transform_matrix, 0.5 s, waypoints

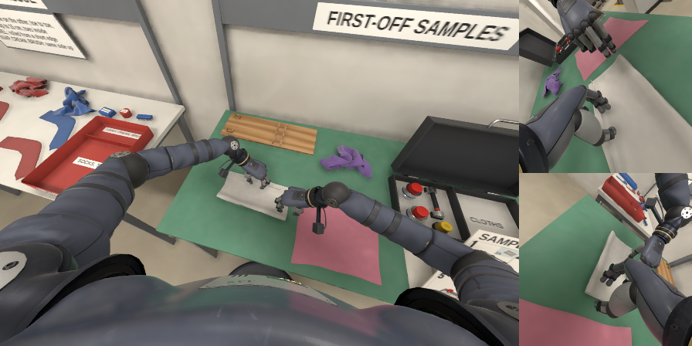R 369 -76 910, 0 0 -100, 29 96 0, 36, tips 15 22 125, 24 72 126, 6 72 125, -10 41 66, -21 39 60. L 494 57 872, 0 -1 -100, 24 97 0, 35, tips 15 -21 124, 24 -72 125, 6 -72 125, -10 -40 66, -21 -39 59. Base. Head 6 57. Camera 120 7 1546, 54 5 -84, 10 -100 0
right matrix: -0.956 0.295 0.000 0.369 0.295 0.956 0.003 -0.076 0.001 0.003 -1.000 0.910; gripper: 0.036; thumb: 0.015 0.022 0.125; index: 0.024 0.072 0.126; middle: 0.006 0.072 0.125; ring: -0.010 0.041 0.066; little: -0.021 0.039 0.060
left matrix: -0.972 0.236 0.004 0.494 0.236 0.972 -0.006 0.057 -0.006 -0.005 -1.000 0.872; gripper: 0.035; thumb: 0.015 -0.021 0.124; index: 0.024 -0.072 0.125; middle: 0.006 -0.072 0.125; ring: -0.010 -0.040 0.066; little: -0.021 -0.039 0.059
base: 0.000 0.000 0.000
head: 0.100 0.999

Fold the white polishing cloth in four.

right matrix: -0.971 0.237 -0.001 0.367 0.237 0.971 0.003 -0.061 0.002 0.002 -1.000 0.880; thumb: 0.015 0.021 0.124; little: -0.022 0.039 0.059
left matrix: -0.972 0.237 0.002 0.469 0.237 0.971 -0.006 -0.078 -0.003 -0.005 -1.000 0.871; gripper: 0.036; index: 0.024 -0.071 0.125; ring: -0.010 -0.040 0.065; little: -0.021 -0.039 0.060
head: 0.102 0.998
